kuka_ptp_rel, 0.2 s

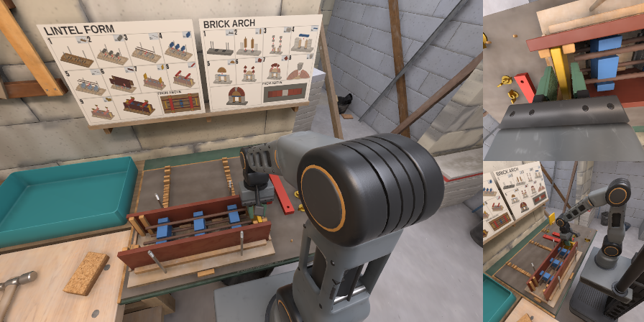R joints -6 4 128 2 62 5, 342 34 134, -26 0 -97, 0 100 0, 26. Torso joints 525. Base. Head -12 44. Camera 21 150 677, 70 -15 -69, -21 -98 0

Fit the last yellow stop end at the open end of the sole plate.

PTP_REL {A1 0.68, A2 -1.50, A3 -3.47, A4 -0.52, A5 5.60, A6 -1.78}
